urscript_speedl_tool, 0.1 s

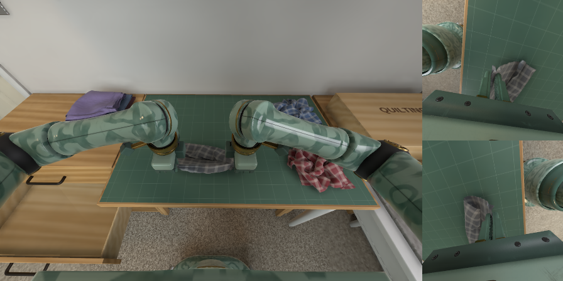R 82 425 239, 0 100 8, -1 8 -100, 3. L -113 426 238, 0 100 8, 0 -8 100, 10. Base. Head 0 52. Camera 1322, 0 78 62, 100 0 0

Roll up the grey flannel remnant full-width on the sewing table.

speedl(in_tool([0.022, 0.024, -0.143, 0.06, -0.02, 0.00]), a=5) # right
rq_move(243) # right
speedl(in_tool([-0.018, -0.028, -0.146, -0.11, 0.00, 0.00]), a=5) # left
rq_move(243) # left
set_base([0.000, 0.000, 0.00])
set_head([0.00, 0.00])
